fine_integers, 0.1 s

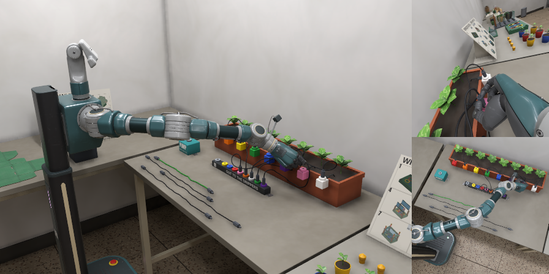R 714 -660 147, 81 -6 -59, -17 -98 -13, 2, tips 20 34 106, 18 57 109, 7 45 63, -10 43 56, -22 42 51. Base. Camera -434 -1708 836, 51 78 -35, 83 -56 -4
71355,-65990,14707,-27415,3279,-14048,164,1988,3442,10585,1836,5722,10853,673,4489,6295,-1004,4340,5560,-2196,4210,5054,0,0,0

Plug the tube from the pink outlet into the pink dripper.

71525,-66144,14503,-27945,2779,-14624,0,2045,4798,9875,2066,4511,10221,671,4536,6258,-1013,4343,5549,-2173,4188,4989,-12,-12,0
